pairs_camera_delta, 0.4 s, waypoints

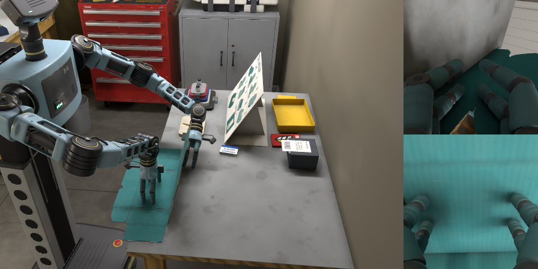R -190 209 1461, 0 82 58, 10 -58 81, 96, tips 18 -56 131, 19 56 132, -19 58 131, -19 -58 131. L -49 113 1528, -16 90 -40, 7 -39 -92, 18, tips 19 17 134, 19 -16 133, -19 -16 133, -19 15 133. Base. Camera 1826, -1 -82 -58

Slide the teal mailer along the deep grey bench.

R: position x=+0 y=+6 z=+4 rotation rx=+0.0 ry=+0.0 rz=-0.3 grip=-15 thumb thumb_x=+0 thumb_y=+4 thumb_z=+1 index index_x=+0 index_y=-7 index_z=+2 middle middle_x=+0 middle_y=+0 middle_z=+0 ring ring_x=+0 ring_y=+0 ring_z=+0 | L: position x=+17 y=-50 z=+61 rotation rx=+3.2 ry=+3.0 rz=-6.0 grip=+85 thumb thumb_x=+0 thumb_y=+42 thumb_z=-3 index index_x=+0 index_y=-43 index_z=-2 middle middle_x=+0 middle_y=-43 middle_z=-2 ring ring_x=+0 ring_y=+44 ring_z=-2 | base forward=+0 left=+0 turn_left=+0.0
